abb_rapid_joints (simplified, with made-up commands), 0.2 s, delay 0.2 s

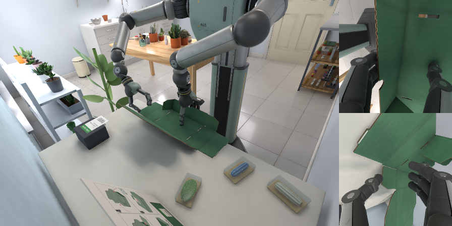R joints 77 59 -106 96 -34 24 -6, 512 -190 861, 5 69 -72, -73 52 45, 50, tips 0 -34 145, 23 33 147, 0 33 146, -23 33 146. L joints 88 13 -115 99 -67 8 -9, 393 42 835, -25 2 -97, 97 -7 -25, 70, tips 0 76 145, 23 -19 149, 0 -12 147, -23 -25 149. Torso joints 769. Base. Camera 999 487 1386, -58 -57 -58, -66 75 -9
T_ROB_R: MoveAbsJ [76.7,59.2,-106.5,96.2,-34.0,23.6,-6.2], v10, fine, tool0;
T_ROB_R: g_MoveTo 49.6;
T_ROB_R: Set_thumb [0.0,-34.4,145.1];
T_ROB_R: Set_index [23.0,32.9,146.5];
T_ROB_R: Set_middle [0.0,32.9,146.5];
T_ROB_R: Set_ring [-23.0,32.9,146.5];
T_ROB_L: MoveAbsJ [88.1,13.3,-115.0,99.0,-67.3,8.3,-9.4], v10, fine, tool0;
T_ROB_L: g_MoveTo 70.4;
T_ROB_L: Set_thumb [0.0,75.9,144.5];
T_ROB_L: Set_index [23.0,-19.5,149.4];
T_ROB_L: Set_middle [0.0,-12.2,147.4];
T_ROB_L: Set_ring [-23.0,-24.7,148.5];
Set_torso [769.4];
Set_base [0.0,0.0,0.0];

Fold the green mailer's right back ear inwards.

T_ROB_R: MoveAbsJ [74.9,51.2,-104.7,90.3,-33.6,22.1,-4.3], v200, fine, tool0;
T_ROB_R: g_MoveTo 49.8;
T_ROB_R: Set_thumb [0.0,-34.3,145.0];
T_ROB_R: Set_index [23.0,33.2,146.5];
T_ROB_R: Set_middle [0.0,33.2,146.5];
T_ROB_R: Set_ring [-23.0,33.2,146.5];
T_ROB_L: MoveAbsJ [86.9,12.2,-115.8,95.5,-67.8,11.9,-12.0], v80, fine, tool0;
T_ROB_L: g_MoveTo 55.6;
T_ROB_L: Set_thumb [0.0,65.1,148.1];
T_ROB_L: Set_index [23.0,-20.1,149.5];
T_ROB_L: Set_middle [0.0,-9.3,146.4];
T_ROB_L: Set_ring [-23.0,-24.3,148.5];
Set_torso [768.6];
Set_base [0.0,0.1,0.0];
